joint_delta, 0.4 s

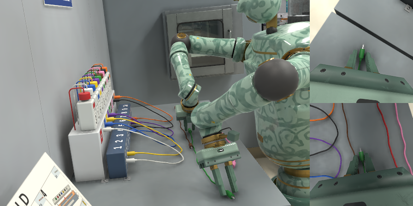R joints 118 15 -125 116 -119 104 -27, 403 -166 26, -1 -50 -86, -100 3 0, 20. L joints 120 56 -134 127 -138 111 -39, 370 364 18, -15 47 -87, 95 30 0, 26. Torso joints 236. Base. Camera 562 1211 504, -2 -97 -25, -99 4 -9

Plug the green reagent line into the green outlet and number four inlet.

R493499498504495497510500 L492499500496497493504500 B500500500
